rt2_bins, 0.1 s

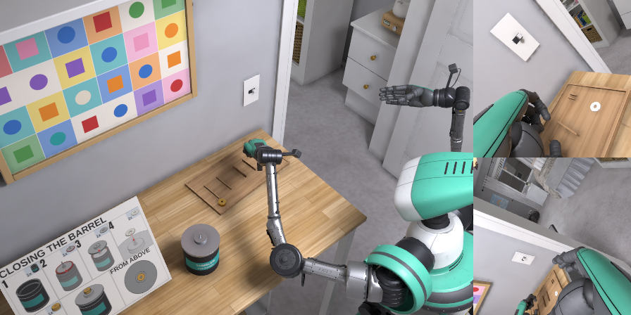R 449 -291 315, 50 86 -1, 79 -47 -39, 96, tips 15 -12 123, 21 106 124, 4 106 125, -13 107 122, -28 104 102. L 709 91 89, 24 -5 -97, -80 55 -23, 19, tips 16 -23 106, 17 -71 107, 6 -44 74, -10 -40 66, -21 -39 59. Base. Camera -101 1040 1394, 48 -50 -72, -71 -70 1

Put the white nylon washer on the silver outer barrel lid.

0 128 128 128 128 128 128 0 128 128 128 128 128 128 128 128 128 128 128 128 128 128 128 129 114 120 131 142 126 204 128 128 128 128 128 128 128 128 128 128 128 128 128 128 128 128 128 128
